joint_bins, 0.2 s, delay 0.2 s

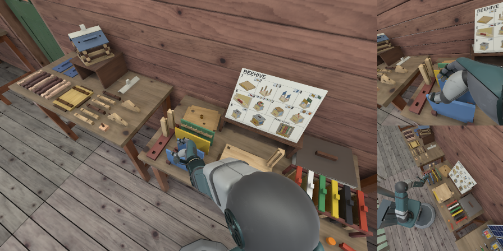R joints -88 39 120 -39 65, 43 611 218, -53 59 -61, 75 66 -1, 45, tips 15 17 125, 21 76 125, 4 78 125. Torso joints 689. Base. Head 70 53. Camera -34 243 873, 21 57 -80, 94 -35 0

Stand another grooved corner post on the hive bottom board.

127 140 101 143 128 131 128 128 128 128 128 128 128 128 128 128 128 128 128 128 128
